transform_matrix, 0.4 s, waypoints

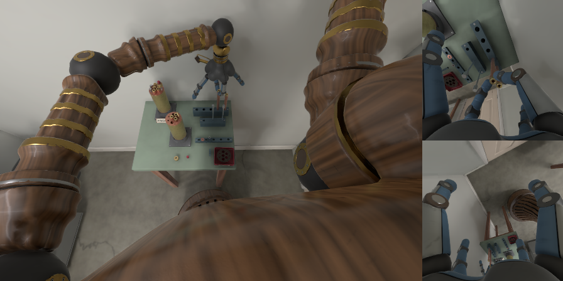R 108 -751 427, 0 0 -100, 0 100 0, 195, tips 0 -110 179, 109 0 179, 0 109 179, -109 0 179. L 611 -276 209, 0 0 -100, 100 -4 0, 10, tips 0 16 178, 129 0 170, 0 -14 178, -130 0 170. Base. Camera 94 -28 830, 39 -16 -91, -37 -93 0
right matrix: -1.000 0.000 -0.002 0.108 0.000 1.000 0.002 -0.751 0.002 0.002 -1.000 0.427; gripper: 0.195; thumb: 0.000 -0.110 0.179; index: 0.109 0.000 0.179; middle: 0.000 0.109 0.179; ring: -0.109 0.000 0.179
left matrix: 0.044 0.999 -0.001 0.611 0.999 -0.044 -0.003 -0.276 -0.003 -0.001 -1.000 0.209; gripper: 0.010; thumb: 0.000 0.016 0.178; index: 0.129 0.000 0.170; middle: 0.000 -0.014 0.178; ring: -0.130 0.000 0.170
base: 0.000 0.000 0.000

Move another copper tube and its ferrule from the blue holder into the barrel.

right matrix: -1.000 0.000 -0.001 0.108 0.000 1.000 0.002 -0.751 0.001 0.002 -1.000 0.427
left matrix: 0.022 1.000 0.000 0.609 1.000 -0.022 -0.003 -0.268 -0.003 0.000 -1.000 0.281; gripper: 0.000; thumb: 0.000 -0.001 0.168; index: 0.118 0.000 0.176; middle: 0.000 0.009 0.163; ring: -0.123 0.000 0.174
